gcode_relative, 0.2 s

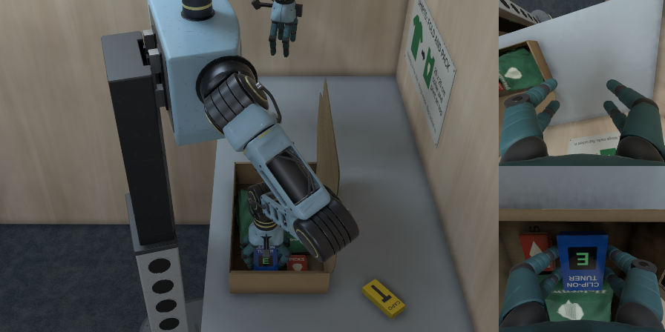R 151 -166 50, 0 0 -100, -97 26 0, 55, tips 19 -35 131, 19 37 131, -19 37 131, -19 -35 131. L 343 331 358, 0 0 -100, 51 86 0, 69, tips 18 42 131, 19 -42 131, -19 -43 131, -19 43 131. Base. Camera -129 -1113 1222, 19 73 -66, 97 -26 -1

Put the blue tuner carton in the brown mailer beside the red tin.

T1 G91 G1 X0.3 Y-0.6 Z-12.4 A0.0 B0.0 C0.0 S40.1
